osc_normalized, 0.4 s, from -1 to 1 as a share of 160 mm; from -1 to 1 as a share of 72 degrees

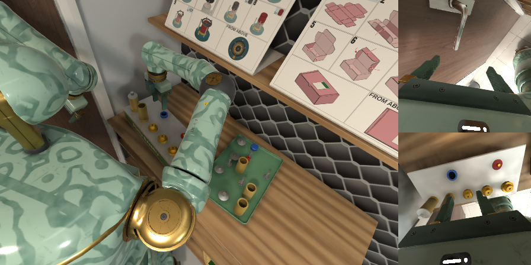R 527 4 202, 0 0 -100, -50 -86 0, 54. L 310 251 283, 2 67 -74, -25 -72 -65, 110. Base. Camera -32 -308 772, 63 15 -76, 32 -94 8

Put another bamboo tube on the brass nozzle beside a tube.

[-0.085, -0.544, -0.174, 0.001, -0.005, -0.094, 0.03, 0.000, 0.000, 0.000, 0.000, 0.000, 0.000, -1.00, 0.000, 0.000, 0.000]
